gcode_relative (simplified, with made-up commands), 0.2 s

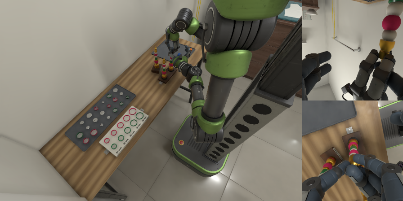R 427 -109 1006, 0 0 -100, -97 24 0, 4, tips 0 -12 145, 12 9 146, -12 10 146. L 385 -130 1018, 52 -85 1, 85 52 3, 72, tips 0 45 146, 12 -44 146, -12 -43 147. Base. Camera 29 603 1629, 38 -42 -82, -82 -57 -8

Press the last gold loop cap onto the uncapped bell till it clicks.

T1 G91 G1 X0.0 Y0.0 Z0.0 A0.0 B0.0 C0.0 S0.0
T2 G91 G1 X-0.2 Y-0.2 Z9.0 A0.0 B0.0 C0.0 S71.3
T2 M100 (thumb) 0.0 0.9 -0.6
